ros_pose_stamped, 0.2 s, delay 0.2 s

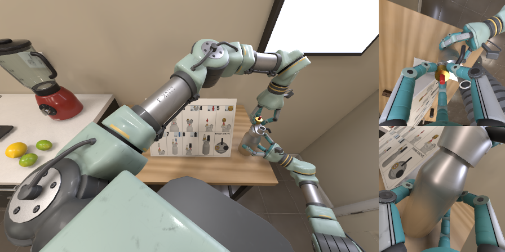R 595 -11 895, 20 98 2, 98 -20 -2, 63, tips 0 -62 146, 16 22 143, -18 22 143. L 602 -1 1025, -1 0 -100, -17 -99 0, 26, tips 0 20 147, 17 -10 146, -22 -11 147. Base. Head 33 47. Camera 93 42 1423, 57 37 -73, 54 -84 0
right_pose: {position: {x: 0.5952, y: -0.0113, z: 0.8951}, orientation: {x: -0.548, y: -0.438, z: -0.549, w: 0.454}}
right_gripper: {position: 0.0626}
right_thumb: {thumb_x: 0.0000, thumb_y: -0.0619, thumb_z: 0.1462}
right_index: {index_x: 0.0161, index_y: 0.0219, index_z: 0.1427}
right_middle: {middle_x: -0.0178, middle_y: 0.0225, middle_z: 0.1429}
left_pose: {position: {x: 0.6019, y: -0.0015, z: 1.0249}, orientation: {x: -0.996, y: 0.085, z: 0.006, w: 0.001}}
left_gripper: {position: 0.0264}
left_thumb: {thumb_x: 0.0000, thumb_y: 0.0198, thumb_z: 0.1466}
left_index: {index_x: 0.0165, index_y: -0.0100, index_z: 0.1463}
left_middle: {middle_x: -0.0221, middle_y: -0.0107, middle_z: 0.1466}
base: {forward: 0.0000, left: 0.0000, turn_left: 0.000}
head: {pan: 0.571, tilt: 0.820}

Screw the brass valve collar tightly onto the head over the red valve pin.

right_pose: {position: {x: 0.5940, y: -0.0115, z: 0.8903}, orientation: {x: -0.548, y: -0.443, z: -0.548, w: 0.450}}
right_gripper: {position: 0.0475}
right_thumb: {thumb_x: 0.0000, thumb_y: -0.0343, thumb_z: 0.1447}
right_index: {index_x: 0.0178, index_y: 0.0044, index_z: 0.1406}
right_middle: {middle_x: -0.0212, middle_y: 0.0047, middle_z: 0.1410}
left_pose: {position: {x: 0.6031, y: -0.0003, z: 1.0234}, orientation: {x: -0.985, y: 0.175, z: 0.007, w: 0.002}}
left_gripper: {position: 0.0075}
left_thumb: {thumb_x: 0.0000, thumb_y: 0.0037, thumb_z: 0.1388}
left_index: {index_x: -0.0011, index_y: 0.0003, index_z: 0.1356}
left_middle: {middle_x: -0.0015, middle_y: 0.0002, middle_z: 0.1357}
base: {forward: 0.0000, left: 0.0001, turn_left: 0.000}
